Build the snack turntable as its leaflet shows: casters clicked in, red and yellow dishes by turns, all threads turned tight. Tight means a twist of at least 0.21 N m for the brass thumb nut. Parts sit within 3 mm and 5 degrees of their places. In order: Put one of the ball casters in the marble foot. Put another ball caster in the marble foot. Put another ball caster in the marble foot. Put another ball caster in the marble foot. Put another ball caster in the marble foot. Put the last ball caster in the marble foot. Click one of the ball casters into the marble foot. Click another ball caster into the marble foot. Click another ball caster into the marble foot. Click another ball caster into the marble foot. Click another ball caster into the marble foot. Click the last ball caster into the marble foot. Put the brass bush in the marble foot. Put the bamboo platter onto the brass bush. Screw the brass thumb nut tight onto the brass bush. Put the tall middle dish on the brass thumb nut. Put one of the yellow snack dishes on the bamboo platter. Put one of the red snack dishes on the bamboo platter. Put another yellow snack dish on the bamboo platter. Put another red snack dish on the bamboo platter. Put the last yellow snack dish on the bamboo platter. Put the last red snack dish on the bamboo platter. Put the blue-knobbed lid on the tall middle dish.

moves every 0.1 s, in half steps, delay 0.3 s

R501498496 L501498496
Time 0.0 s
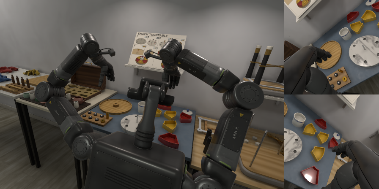C522 R535560426500600500537500593096t515488623i521606624m504606625r487607622l472604602e590542368 L457561443500600500463500407096t515512623i521394624m504394625r487393622l472396602e396571415

hold
Li501500500r500511501l500502501
Li502500500m501500500r500542494l502524507
Lm502500500r502564467l506554496
Li502500500r503552448l507562468
Lr502525456l504538454
Ll502512462
Lr500500495l500500484
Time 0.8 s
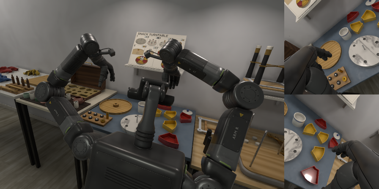C522 R535560426500600500537500593096t515488623i521606624m504606625r487607622l472604602e590542368 L457561443500600500463500407096t515512623i523395624m506394625r489457592l477449598e396571415

Lr500499495l501500495
B499504506
B498513521
Ll500500499 B495525540
B493534553
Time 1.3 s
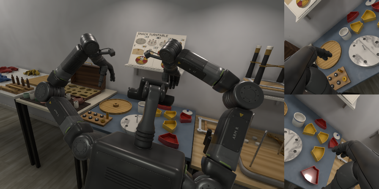C522 R535560426500600500537500593096t515488623i521606624m504606625r487607622l472604602e590542368 L457561443500600500463500407096t515512623i524395624m506394625r490460567l479461561e395571415

B493537556
L494498499 B494531548
B496520531
hold
hold
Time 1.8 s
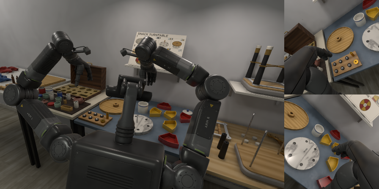C522 R499560433501600500521500598096t515488623i521606624m504606625r487607622l472604602e565542386 L419561438501600500479500402096t515512623i524395624m506394625r490460566l479461560e366571399

hold
hold
hold
hold
hold
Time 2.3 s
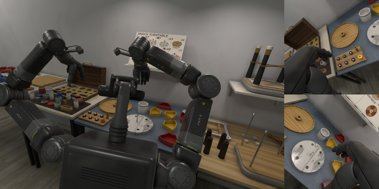C522 R499560434500600500519501598096t515488623i521606624m504606625r487607622l472604602e563543387 L419561436500600500481500402096t515512623i524395624m506394625r490460566l479461560e363571397

hold
hold
hold
hold
L506510510500496500500t500496501i500507501m500504500
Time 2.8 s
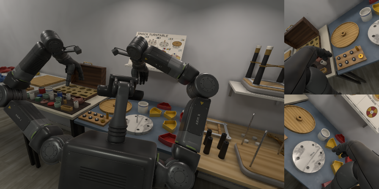C522 R497560433500600500519500598096t515488623i521606624m504606625r487607622l472604602e563542387 L418561436500600500481500402096t515512623i524395624m506394625r490460566l479461560e363571397

L511526521500492500500t500490501i500513501m500510500e501516519
L518554537500486500500t500489501i500514501m500512500
L519574546500482500500t500487500i500511500m500512500
L520590552500478500500t500488500i500511500m500512500
L521596555502476500500t500488500i500509500m500512500
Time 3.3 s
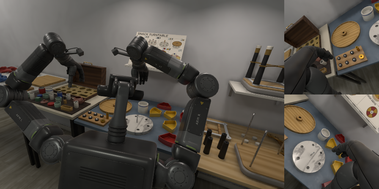C522 R497560433500600500519500598096t515488623i521606624m504606625r487607622l472604602e562542387 L419566440500600500485500401084t515503624i524407626m506403625r490460566l479461560e363573400

L521598555502476500500t500493500i500504500m500505500
L523600555502476500500t500495500i500502500m500505500e500526516
L523602555500476500500t500489499i499506499m500505499r500500499l500500499e503522519
L521602555500476500500t500499500i500501500m500502500l501500500e507520522
L522602553502476500500t500490499i500505499m500505499l500500499e514518528
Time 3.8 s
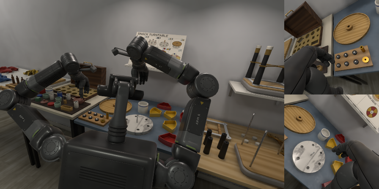C522 R497560433500600500519500598096t515488623i521606624m504606625r487607622l472604602e562542387 L423589454500600500504500400057t515489624i524418626m506416625r490460566l479461560e362581403

L522602553502476500500t500504500i500497500m500499500l500500501e515516531
L522602551502476500500i500498500
L520598550502476500500
L519598546502476500500
L517588541500478500500
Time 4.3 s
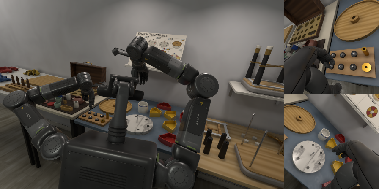C522 R497560434500600500519500598096t515488623i521606624m504606625r487607622l472604602e562542387 L428614467500600500524500403050t515485624i523420625m506420625r490460566l478461560e365585410

L513570530500484500500
L508550518502488500500
L504524507
Lr500500501
L502498499
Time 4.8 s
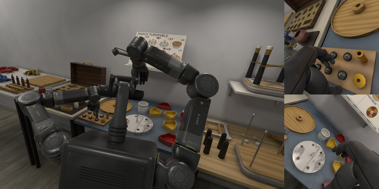C522 R497560434500600500519500598096t515488623i521606624m504606625r487607622l472604602e562542387 L432634476500600500539500408053t515487624i524419625m506419625r490460566l478461560e370590418

hold
hold
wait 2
L503494497
L503492497
hold
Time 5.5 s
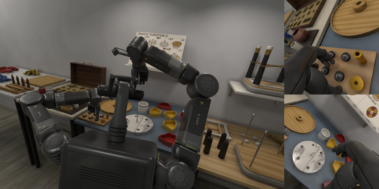C522 R497560433500600500519500598096t515488623i521606624m504606625r487607622l472604602e562542387 L432635477500600501540501408053t515487624i524419625m506419625r490460566l478461560e370590419

hold
L500498498
hold
R513498497 L500506500t500494500i500505500m500504500
R533500500500504500500 L500518502e498502500
R562506501500506500500 L499528504499500498500i500505500m500504500
R588518503500510500500 L500530502t500496500i500505500m501504500
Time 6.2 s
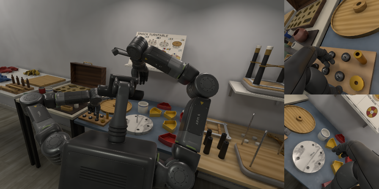C522 R497560433500600500519500598096t515488623i521606624m504606625r487607622l472604602e563542387 L432635476500600501540501408053t515487624i524419625m506419625r490460566l478461560e371590419

R604528503500512500500 L500524498i500505500m501504500
R614534504500512500500 Lt500497500i500505500m500504500
R614536504500512500500 Lt500497500i500505500m500504500
R614538504500512500500 Lt500497500i500505500m500504500
R614540506500512500500e577548465 Lt500497500i500502500m500504500
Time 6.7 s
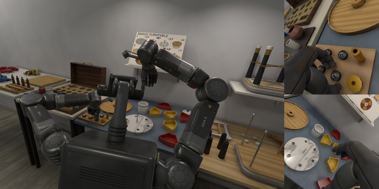C522 R515564435500600500526500597096t515488623i521606624m504606625r487607622l472604602e578548384 L432641477501600500540500408039t515480624i523427625m507426625r490460566l478461560e370592418

R614540506500512500500e574550461 Lt500497500i500499500m500504500
R614540504500514500500e568550459 Lt500497500m500504500
R614540504500514498500 Lt500497500m500504500
R614542504500514498500 Lt500496500m500504500
R612544505500512500500 Lm500504500
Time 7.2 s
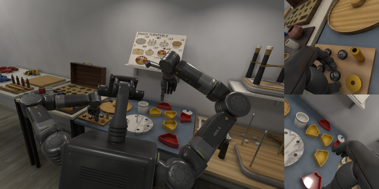C522 R541574436499600500535500594096t515488623i521606624m504606625r487607622l472604602e597560376 L432641477501600500540500408030t515476624i524430625m506432625r490460566l478461560e370592418

R610544505500512500500 Lt499496500m500504500
R610546505500512500500 Lt500501500m500499500
R612546505500512498500e538552456 Lt500494498i500503499m500501499r500500499l501500499
R610546505500512498500e532546454 Lt501488497i499506499m500505498r500500497l501500497
R604546505500512498500 Lt501484495i499508498m499508497
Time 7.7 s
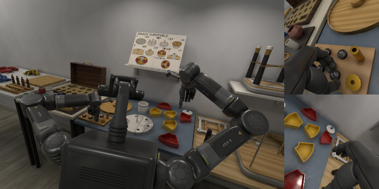C522 R568584438500600500545500589096t515488623i521606624m504606625r487607622l472604602e610574366 L432641477501600500540500408025t515473624i524430625m506436625r490460566l478461560e370592418

R598546504502512500500 Lt501486496r500500497l501500497
R581542504502510500500 L500484500i500505499m499509497r500500497l501500497
R559534502500508500500 L500460500r500500497
R533522500500506498500 L505442497502502500500r500500497l500500498
L517442490500506500500t500486496r500500497l500500498e513472505
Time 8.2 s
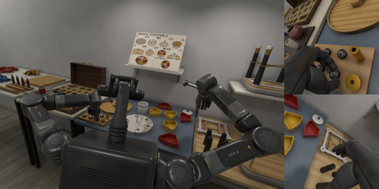C522 R593596439499600500553500585096t515488623i521606624m504606625r487607622l472604602e616585356 L432641477501600500540500408019t516470623i523434624m506436625r490460563l479461557e370592418

L542452480500510500500e525470516
L572460468500514500500i499505499r500499498l500499498e541466527
L596468462500516500500e556466539
L609474461500518500500e571468546
L614484462500518500500r500499498l500499499e577472548
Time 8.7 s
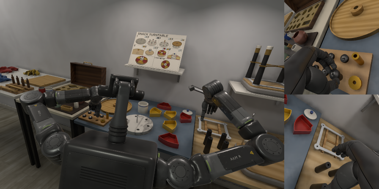C522 R600600440500600500556500583096t515488623i521606624m504606625r487607622l472604602e617587355 L437630475500600500536500407019t516470623i523435625m506436625r490461559l479461553e374586420

L614490462500518500500e584472545
L614492464500518500500e588474543
R499496498 L615494467500518500500r499498499l500499499e593478540
L617498469500518498500e596484536
L616504473500518498500e600488531
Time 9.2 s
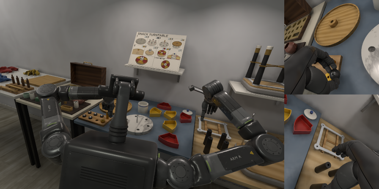C522 R600600440500600500556500583096t515488623i521606624m504606625r487607622l472604602e617587355 L463626466500600500522500402019t516470623i523435625m505436625r490459557l478459552e392579431

L616504479500520498500e600492527
L615506483500520500500t499487496m500509496e602498521
L616510490500518500500e605504518
L616516496500518498500e602510513
L609522509500518498500e597518510
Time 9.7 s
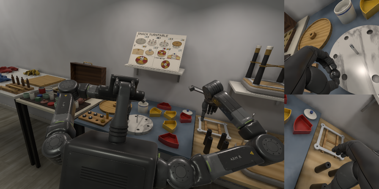C522 R600600440500600500556500583096t515488623i521606624m504606625r487607622l472604602e617587355 L491626460500600500507500400019t516470623i523435625m505436625r490457556l478458551e415575438

L598524522500516498500e585524507
L575526531500514500500e565528506
L551522535500512498500e540524504
L526514527
hold
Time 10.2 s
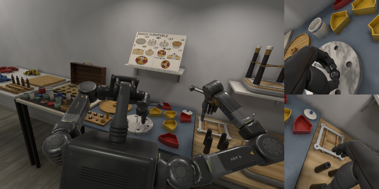C522 R600601440500600500556500583096t515488623i521606624m504606625r487607622l472604602e617587355 L517631462499600499493499400019t515470623i523435625m506437625r490457556l478458551e437579440

hold
hold
hold
hold
hold
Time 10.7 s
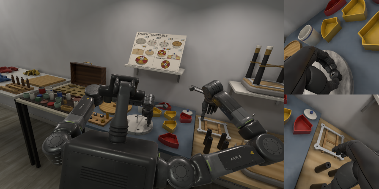C522 R600600440500600500556500583096t515488623i521606624m504606625r487607622l472604602e617587355 L523634467500600500489500401019t515470623i523435625m506437625r490457556l478458551e439581440

R497494497 L496498501
L494498500
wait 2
L499496498
hold
L499500496
